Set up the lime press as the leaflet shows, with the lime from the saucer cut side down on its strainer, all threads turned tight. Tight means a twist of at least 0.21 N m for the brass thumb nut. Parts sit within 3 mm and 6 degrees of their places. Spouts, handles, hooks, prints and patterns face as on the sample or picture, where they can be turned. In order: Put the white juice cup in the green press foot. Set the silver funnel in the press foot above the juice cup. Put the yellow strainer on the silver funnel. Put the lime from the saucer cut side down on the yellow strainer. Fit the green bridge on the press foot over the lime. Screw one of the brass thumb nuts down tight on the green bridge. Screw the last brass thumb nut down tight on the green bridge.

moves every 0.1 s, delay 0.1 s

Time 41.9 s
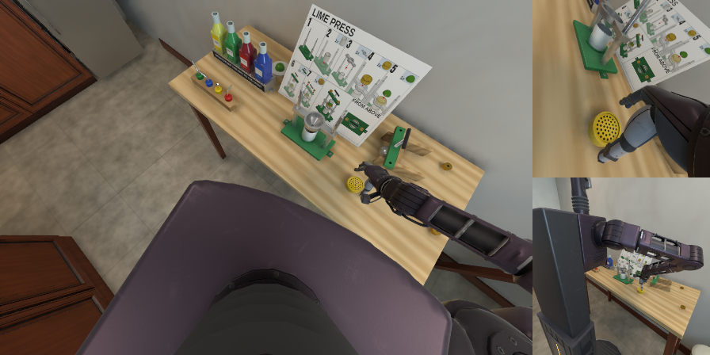C572 R580645295500600500503500600080t513492604i520584606m505587605r492534555l482532550e612567224

R499503500e499504498
Re500501499
hold
hold
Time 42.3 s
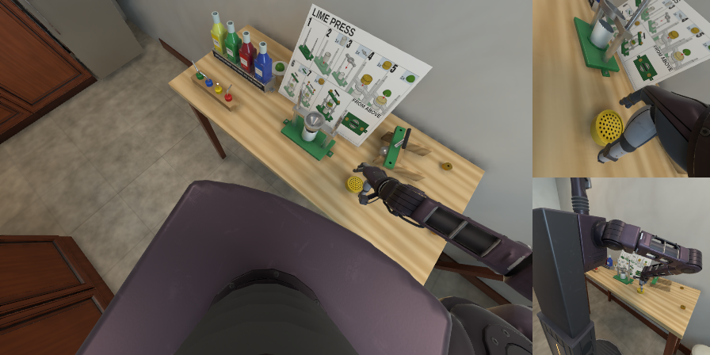C572 R580647295500600500503500600080t513492604i520584606m505587605r492534555l482532550e612568223

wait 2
R499504500t500507501i500499499m500494500e498505498
R500508500t500508501i500498499e497509497
R499512500e496512496
R499512500m500496500e495513496
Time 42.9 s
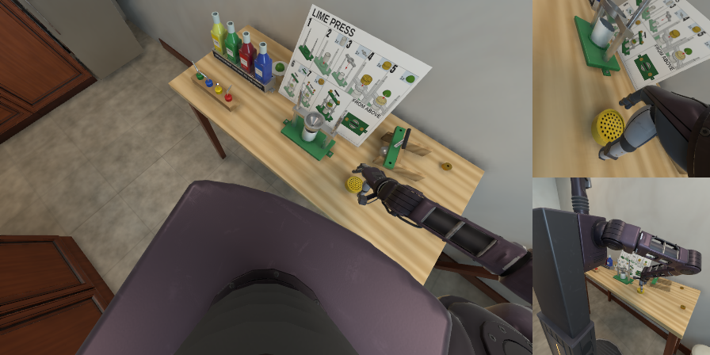C572 R580649295500600500503500600071t513498605i519581606m505582605r492534555l482532550e611571222

R499510500i501498499e495511496
R500507500t500507501i500497501m500496501e497507497
Rt500501500i500498500m500499500e498504498
Rt500499500i500499500
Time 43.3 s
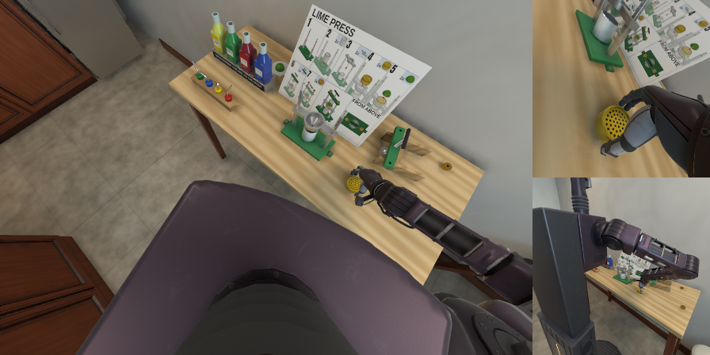C572 R580653295500600500503500600064t513502605i520580606m505578605r492534555l482532550e609575221

hold
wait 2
Rt500503500i500495500m500495500
hold
Ri500495500m500495500
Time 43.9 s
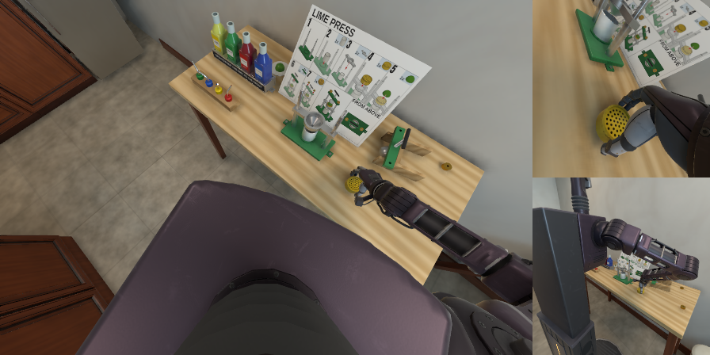C572 R580653295500600500503500600062t513501605i520576605m505576605r492534555l482532550e609575221

Rt500503500i500495500m500495500
Rt500503500i500495500m500495500
Rt500500499i500495500m500495500
Rt500502500i500499500m500499500
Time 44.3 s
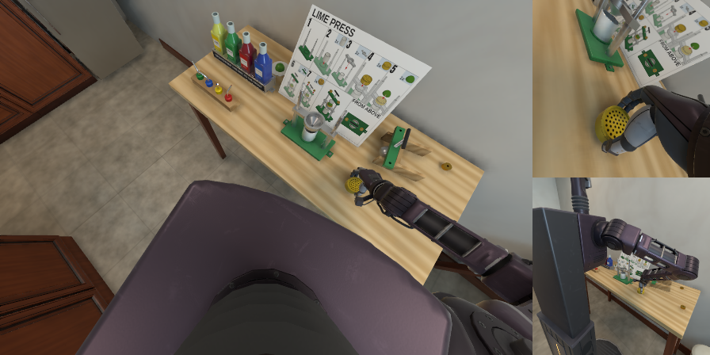C572 R580653295500600500503500600055t513503605i520571605m505571605r492534555l482532550e609575221

Rt500511500i500496500m500497499r500500499l500501499
Rt501519500i499494500m500495499r500500498l501500498
Rt501520499i499492500m500493499
Rt501519498i499489499m500490498r500500498l501501498
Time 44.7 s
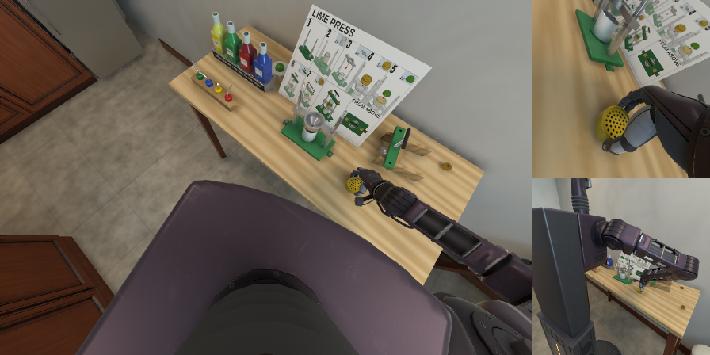C572 R580653295500600500503500600053t513505605i520571605m505571605r492534554l482533548e609575221

R499496500r500500498l501500498
R499492500499499500500r500500498
R499484501r500500498l500500498
R498476501500500500500
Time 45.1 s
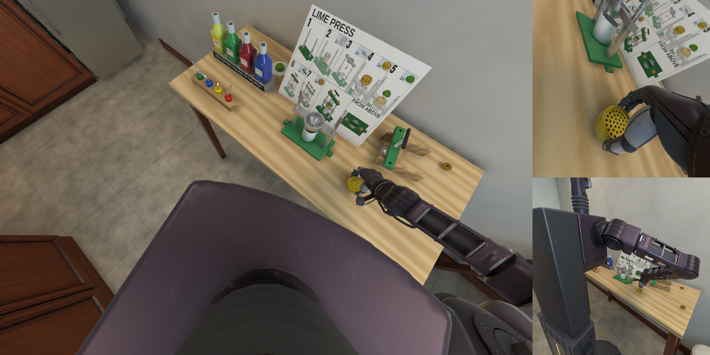C572 R580650295500600500502500600053t513505604i520570605m505570605r492534551l483533546e610573221

R497466501500502500500m500491499r500500498l500500498
R496458501500503500500
R493452503500504500500r500500498l500501498
R489449504500506500500
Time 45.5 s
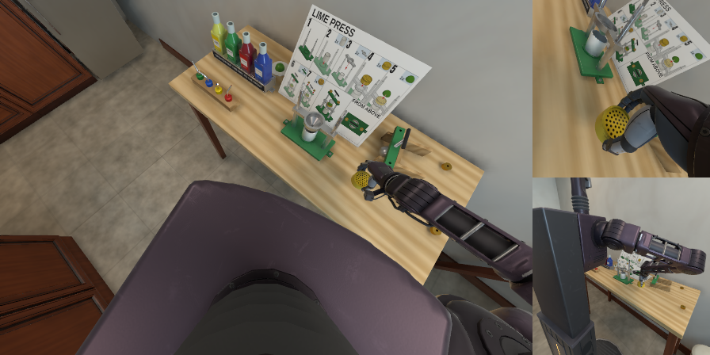C572 R579633296500600500506500600053t513505604i520570605m505570605r492534549l482533544e612566219

R484449507500508500500
R479451509499509500500r500501499l500501499
R471456512499509500500
R465463514500508500500e497497546
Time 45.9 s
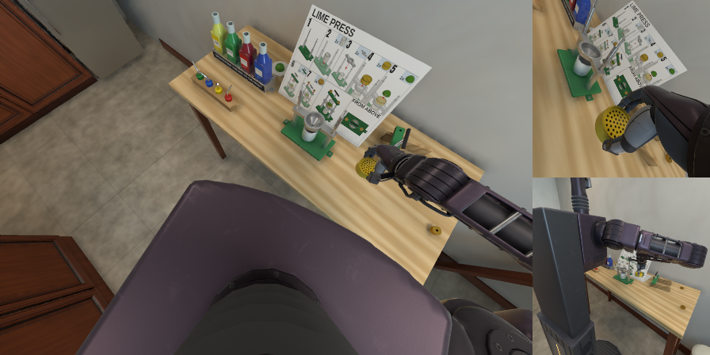C572 R570613299500600500518500598053t513505604i520570605m505570605r492535548l482535543e613563227

R465471517500507500500e497483554
R468477518500506500500r500501499e495459558
R471479520500506500500e488445559
R473477525500507500500
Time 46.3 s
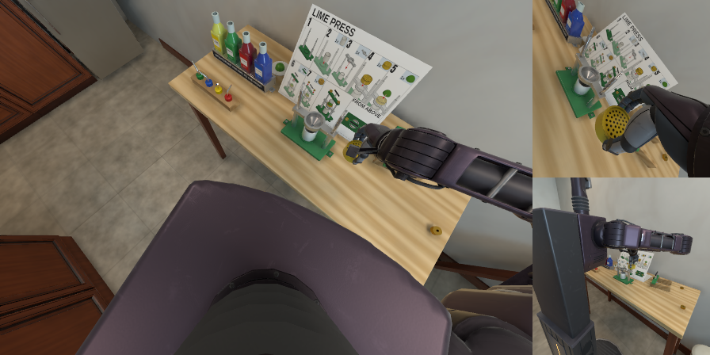C572 R557602306500600500527500596053t513505604i520570605m505570605r492536547l482535543e610549251

R472474533500508500500e470445555
R474473539499509500500e466443548
R478473544500509500500e460446540
R483476546500508500500e462454529
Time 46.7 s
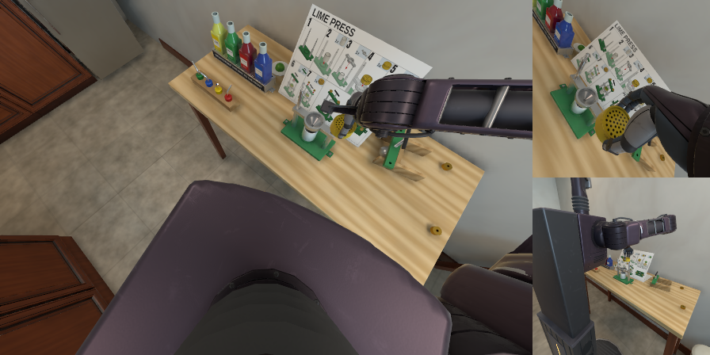C572 R547591322500600499539501592053t513505604i520570605m505570605r492536547l482535543e596527271

R487482547500508500500e459461526
R489501545500509500500e462484528
R491522539501509500500e469510529
R494541528501508500500
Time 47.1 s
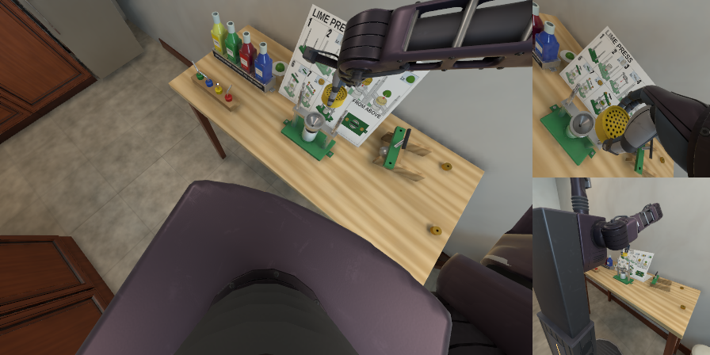C572 R543591340500600499551501586053t513505604i520570605m505570605r492536547l482535543e581520283

R496550517501507500500
R497550508501505500500
R498546503501503499500e493538512
R498539500500502500500e497534507
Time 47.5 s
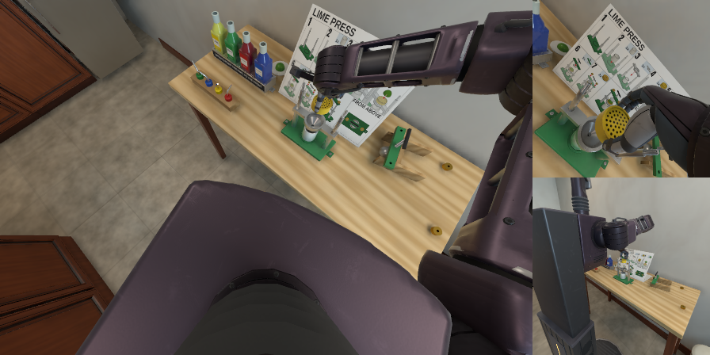C572 R542611346500600500558500582053t513505604i520570605m505570605r492536547l482535543e576534290

R498531499500501500500e496525505
R499520499
R499512499
R499506499
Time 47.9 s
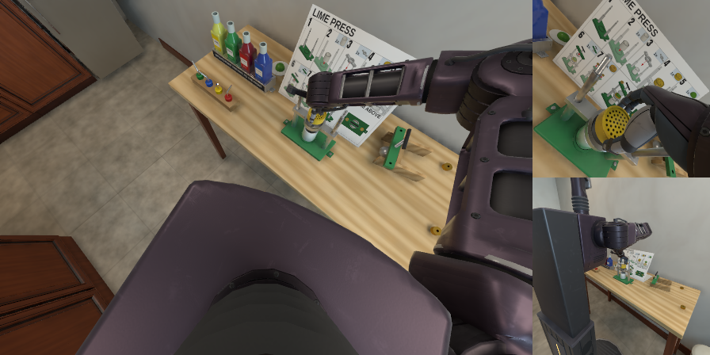C572 R542621346500600499558501581053t513505604i520570605m505570605r492536547l482535543e575542291

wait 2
R499500499
R500500500
R501501501
R501505500
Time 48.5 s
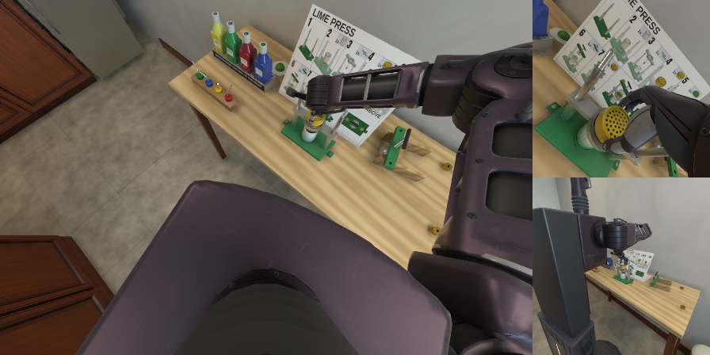C572 R542622346500600500558500581053t513505604i520570605m505570605r492536547l482535543e575543291

R500510499
R499511500
R498509500
hold
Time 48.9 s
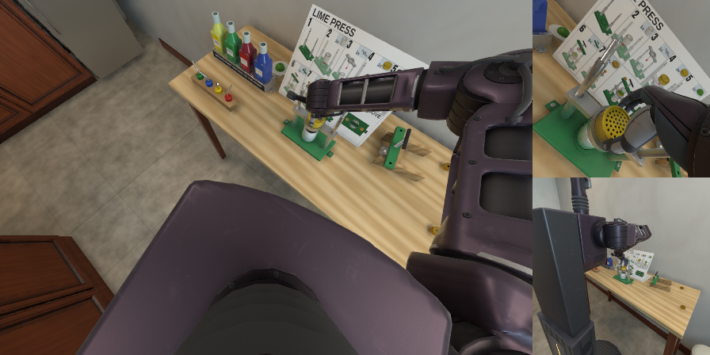C572 R542626346500600499558500581053t513505604i520570605m505570605r492536547l482535543e574546291

R499501499
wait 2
Rt500515500i499493500m500493499
Rt500505500i500498500m500498500
Rt500499500i500501500m500501500
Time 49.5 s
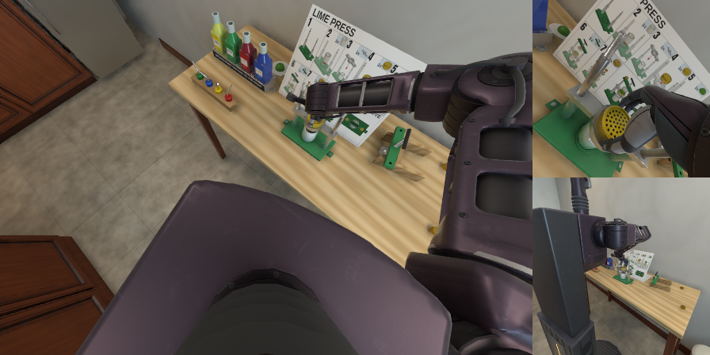C572 R542626346500600500558500581053t513504604i520571605m505570605r492536547l482535543e574546292

Rt500497500i500503500m500503500
Rt500495500i500505500m500505500
Rt500492500i500510500m500511500r500500503l500500502
Rt500495500i500508500m500509500r500499503l500499503
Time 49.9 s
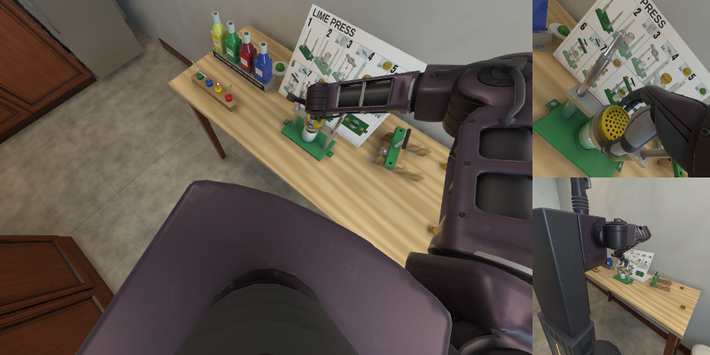C572 R542626346500600500558500581065t513499604i520577605m505576605r492536547l482535543e574546291

Rt500498500m500505500r500498506l501498505
Rt500501500i500501500r500499503l500499503
Rr500500503
Rt500501500r500500502l500500501
